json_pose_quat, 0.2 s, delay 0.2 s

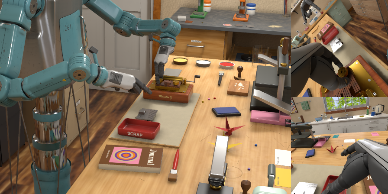R 438 -250 182, 15 74 -65, 99 -16 5, 72, tips 15 -12 123, 16 106 124, 6 44 75. L 444 138 93, 0 -1 -100, 0 100 -1, 17, tips 14 -24 124, 16 -68 126, 7 -44 70. Base. Camera 843 -1717 755, -22 90 -36, 97 25 2
{"right": {"position": [0.438, -0.250, 0.182], "rotation": [0.251, -0.684, -0.599, -0.332], "gripper": 0.072, "thumb": [0.015, -0.012, 0.123], "index": [0.016, 0.106, 0.124], "middle": [0.006, 0.044, 0.075]}, "left": {"position": [0.444, 0.138, 0.093], "rotation": [0.001, 0.002, -1.000, 0.003], "gripper": 0.017, "thumb": [0.014, -0.024, 0.124], "index": [0.016, -0.068, 0.126], "middle": [0.007, -0.044, 0.070]}, "base": [0.000, 0.000, 0.000]}

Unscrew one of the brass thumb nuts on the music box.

{"right": {"middle": [0.006, 0.043, 0.075]}, "left": {"position": [0.445, 0.138, 0.093], "gripper": 0.004, "thumb": [0.000, -0.034, 0.125], "index": [0.030, -0.058, 0.125]}}
